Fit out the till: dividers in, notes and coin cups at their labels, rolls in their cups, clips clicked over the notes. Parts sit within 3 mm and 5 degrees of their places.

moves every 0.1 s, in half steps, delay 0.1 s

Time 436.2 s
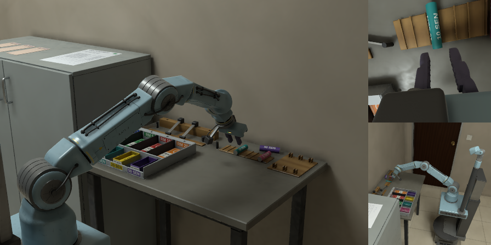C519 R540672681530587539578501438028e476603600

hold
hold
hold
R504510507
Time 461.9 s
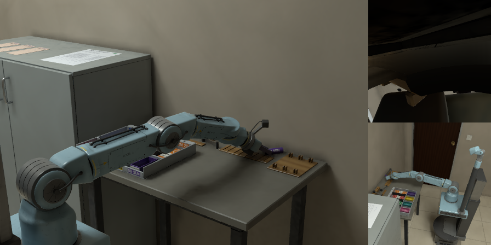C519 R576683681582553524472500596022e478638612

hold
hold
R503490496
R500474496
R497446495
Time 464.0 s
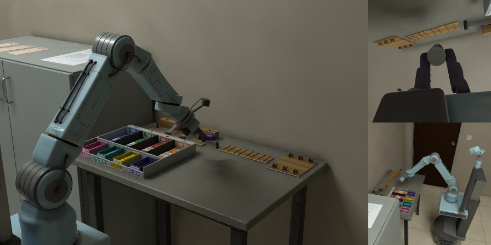C519 R504659657554575537439505579022e445565589

R396502468496482509500e457464467
R393502467496482509500e458466466
R395504466496482509500
R399506469498484508500
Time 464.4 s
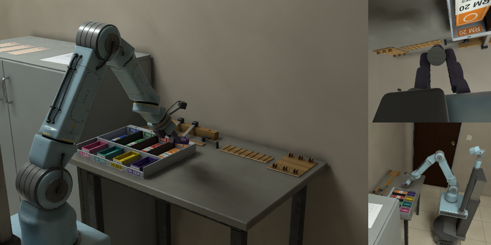C519 R484659650545579541430504571022e436558581

R402508471498484508500
R415510474497486506500
R431512478498488505500
R449514487500490504500
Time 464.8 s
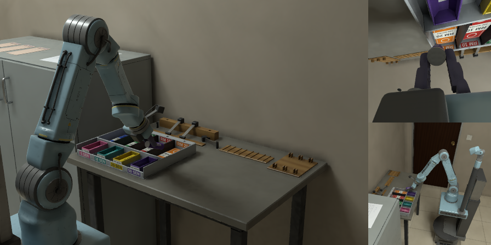C519 R465661645537582543423501563022e431554576

R466514491
R481512494501496502500
R492510498
hold
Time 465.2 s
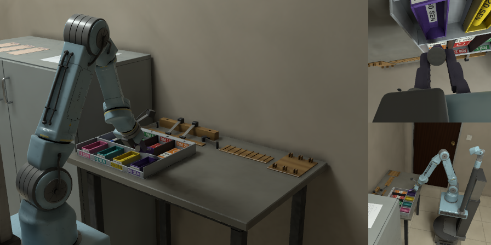C519 R460664643534583545420500561022e433554575

hold
hold
R499506498
R499516498
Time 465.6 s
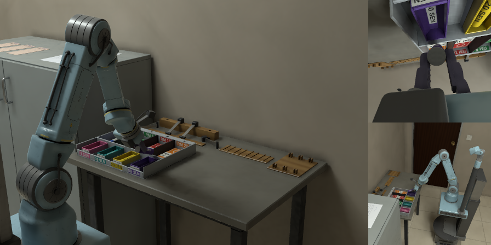C519 R460665643534583545420500561022e433555576

R501526497
R502530499
R500532500
R500532500
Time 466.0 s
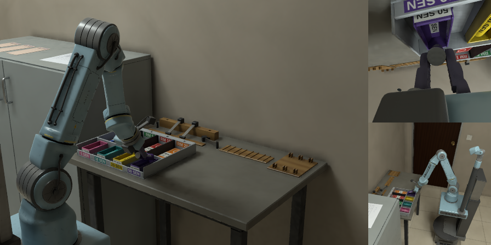C519 R460672643534583545421500561022e440558579

R500524500
R500514500
R499506498
hold
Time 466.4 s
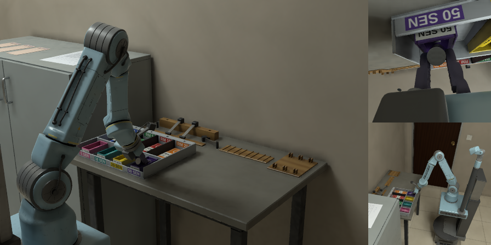C519 R460675643534582545420500561022e444561581

R500500500
hold
R500500500498502501510
R500500500498500501509
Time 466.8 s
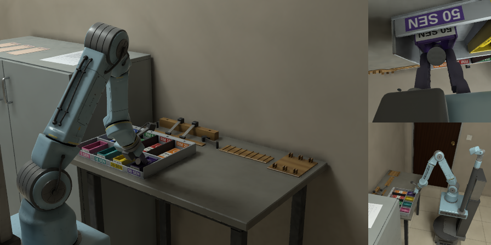C519 R460675643534583545421500561028e444561581

hold
hold
R500498500
R498488496
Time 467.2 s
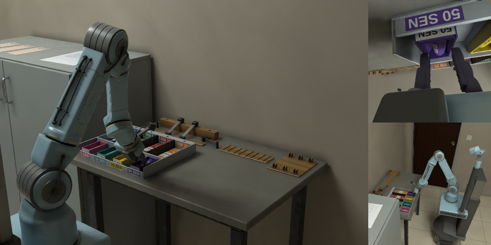C519 R460675643534583544420500561031e443561581

R498472492
R494454494
R491442500502502499500
R480444509505502497500
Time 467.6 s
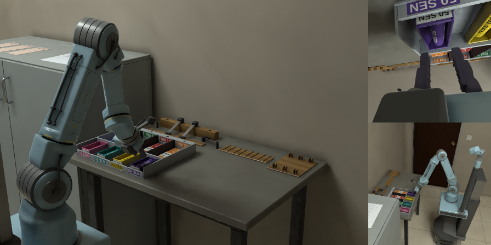C519 R459666642534583545421500561031e434555576

R470454516508502493500
R460474522510502492500
R456490524510502492500
R461498521508502493500
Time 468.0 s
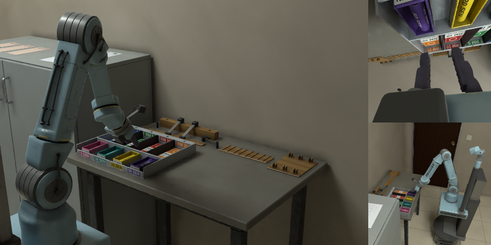C519 R451659646539578550422500562031e427553575

R470502516506502494500
R482504510
R493504504502500499500
R498502501
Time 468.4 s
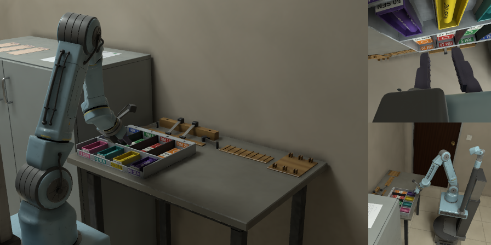C519 R447660649542575551422500563031e427553577

hold
hold
hold
B500509500
B500524500
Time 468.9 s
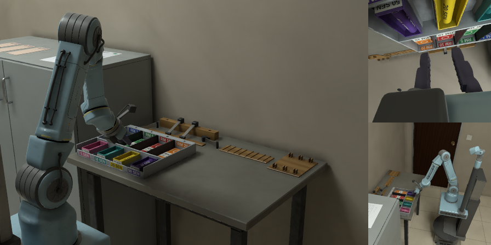C519 R445660650542575552422500563031e426553578

B500539500
B500547500
B500546500
B500539500
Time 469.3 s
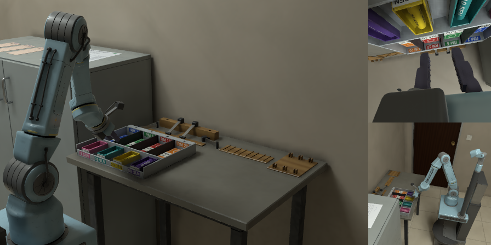C519 R431660661542575552422500563031e412553590

B500525500
hold
hold
R502500499
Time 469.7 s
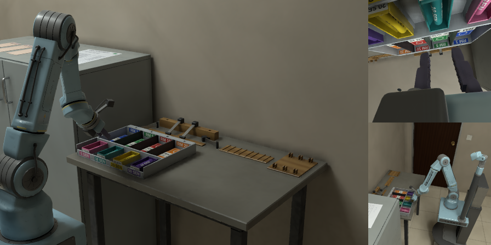C519 R427660665542575552422500563031e407553594

hold
hold
R504496498502504504469
R504492495502508508500
